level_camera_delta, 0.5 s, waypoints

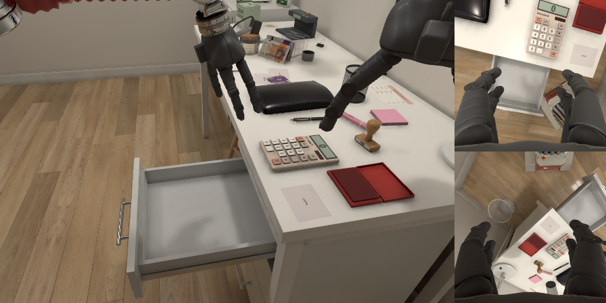R 196 189 286, 0 100 0, -83 0 55, 126, tips 18 -74 147, 18 74 147, -18 74 147, -18 -74 147. L 21 296 585, 27 96 8, 40 -4 -92, 103, tips 18 62 150, 18 -57 151, -18 -57 151, -18 57 151. Camera 1191, 1 60 80, 100 -1 0

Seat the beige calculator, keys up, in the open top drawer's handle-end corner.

R500500500 L640600499508524488520t500508497i500487496m500487496r500513496
